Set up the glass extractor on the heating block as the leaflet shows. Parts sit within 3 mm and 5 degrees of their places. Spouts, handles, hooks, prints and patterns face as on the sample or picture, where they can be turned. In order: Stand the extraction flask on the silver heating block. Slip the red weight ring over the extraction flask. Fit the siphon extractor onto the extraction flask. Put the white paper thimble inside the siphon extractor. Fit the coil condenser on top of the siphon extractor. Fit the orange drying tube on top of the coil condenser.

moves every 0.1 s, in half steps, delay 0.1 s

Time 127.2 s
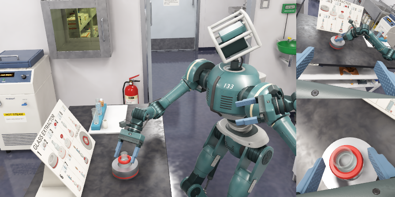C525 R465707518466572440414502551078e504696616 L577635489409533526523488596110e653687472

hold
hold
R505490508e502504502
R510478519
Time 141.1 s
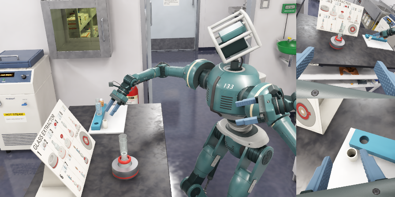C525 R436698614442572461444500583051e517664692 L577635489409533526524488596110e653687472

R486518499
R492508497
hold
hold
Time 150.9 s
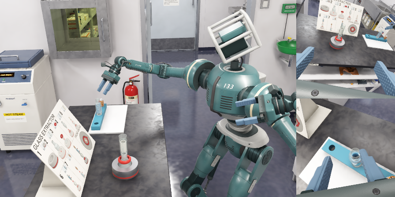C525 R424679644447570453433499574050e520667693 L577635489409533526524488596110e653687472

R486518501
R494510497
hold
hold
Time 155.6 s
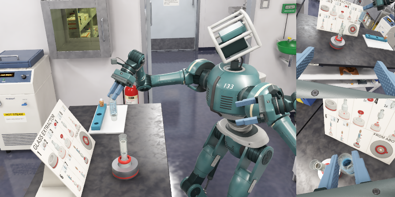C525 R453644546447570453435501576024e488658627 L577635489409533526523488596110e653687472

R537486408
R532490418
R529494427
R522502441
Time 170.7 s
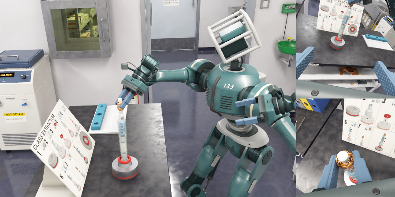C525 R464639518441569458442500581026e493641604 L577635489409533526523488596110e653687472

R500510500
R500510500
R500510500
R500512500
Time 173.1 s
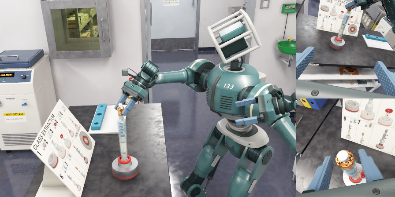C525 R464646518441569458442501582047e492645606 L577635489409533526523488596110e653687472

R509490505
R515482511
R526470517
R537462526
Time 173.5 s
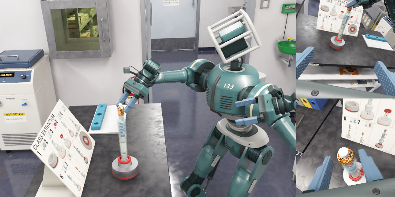C525 R467643519441569458442501582047e492644606 L577635489409533526523488596110e653687472

R548460533
R550466537e498468520
R548476535e497456532
R543486532e499456532
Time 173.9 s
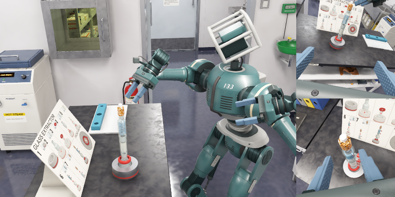C525 R477635527441568457442501581047e491639609 L577635489409533526524488596110e653687472

R537492526e501462528
R528496519e502470522
R520496514e502476518
R513498509e501484514
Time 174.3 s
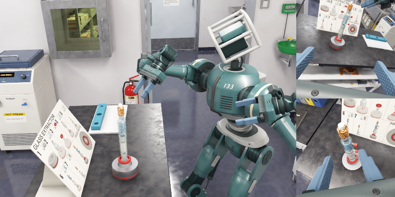C525 R485633532441568457442501581047e491631616 L577635489409533526524488596110e653687472

hold
hold
R500500500
hold
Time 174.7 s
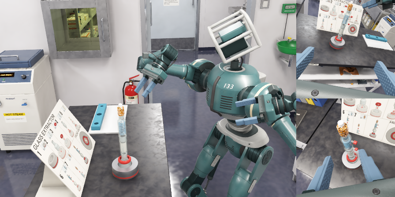C525 R486633533441569457442501581047e492628617 L577635489409533526523488596110e653687472

hold
hold
hold
hold
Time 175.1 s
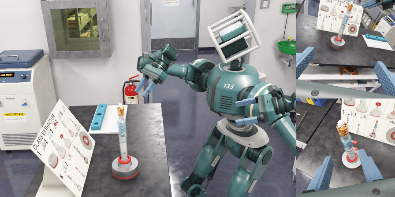C525 R486633533441569457442501581047e492628617 L577635489409533526523488596110e653687472

hold
hold
hold
hold
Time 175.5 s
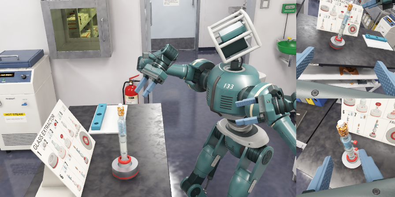C525 R486633533441569457442501581047e492628617 L577635489409533526523488596110e653687472

done
